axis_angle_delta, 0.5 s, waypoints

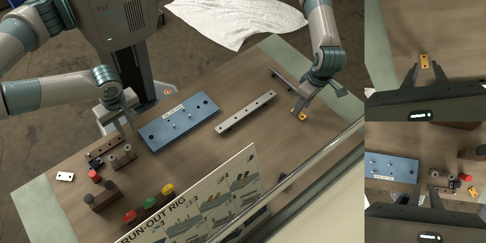R 448 -144 123, 0 1 -100, 16 -99 -1, 26. L 626 456 59, 0 -1 -100, 24 -97 1, 46. Base. Camera 959 -162 977, -46 20 -87, 45 89 -4

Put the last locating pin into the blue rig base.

right position: -2.0 -15.6 -4.0; rotation: -0.83 0.54 -0.14 0.5
left position: 0.0 -0.1 0.1; rotation: 1.00 -0.07 -0.01 0.1
base: 0.0 0.0 0.0
